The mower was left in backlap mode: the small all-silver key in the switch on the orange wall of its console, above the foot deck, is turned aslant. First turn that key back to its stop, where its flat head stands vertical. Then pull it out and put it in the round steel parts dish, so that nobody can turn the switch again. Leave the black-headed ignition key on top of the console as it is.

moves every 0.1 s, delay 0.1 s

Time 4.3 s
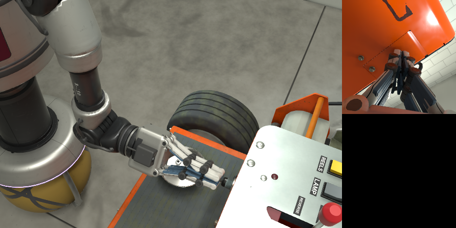C550 R518650339589500455529424558001e454568374

R500500500462500519500
R500500500462500519500
R500500500468500516500
R500500500476500512500
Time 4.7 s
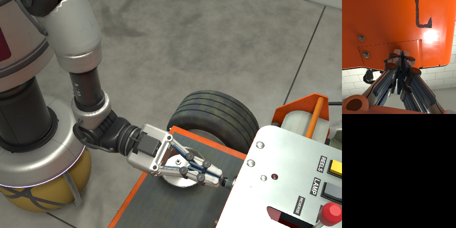C550 R518650339589500455543470585001e454568373

R500500500484500508500
R500500500490500505500
R500500500495500503500
hold
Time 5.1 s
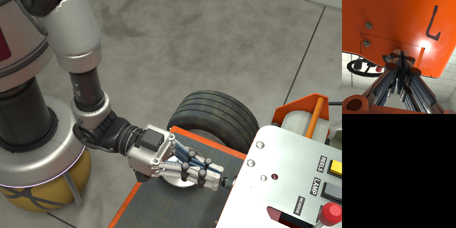C550 R518650339589500455545499589001e454568373

hold
R499500501503500498500
R496500502506500497500
R491500504506500497500
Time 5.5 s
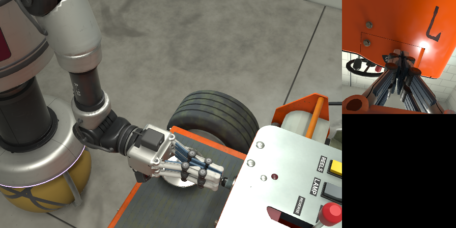C550 R518650339589500455545500589001e454568373

R485500507
R480500510
R479501512499500501500
R484509517499498504500
